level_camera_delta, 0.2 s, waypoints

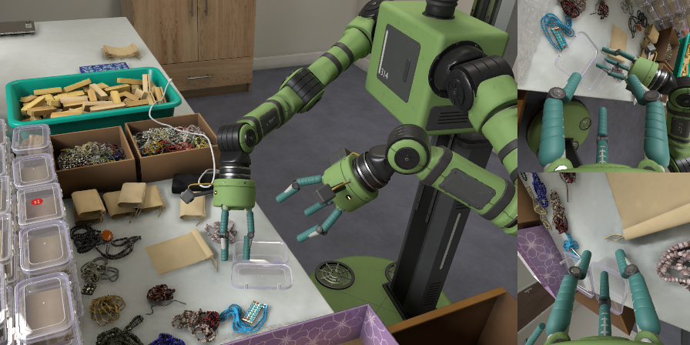R -17 657 728, 1 79 -62, -51 53 67, 43. L 99 531 695, -67 73 16, -71 -69 18, 76. Camera 688, 3 54 84, 100 -5 0

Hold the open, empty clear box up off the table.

R500500500500499501460 L500499500500500500500
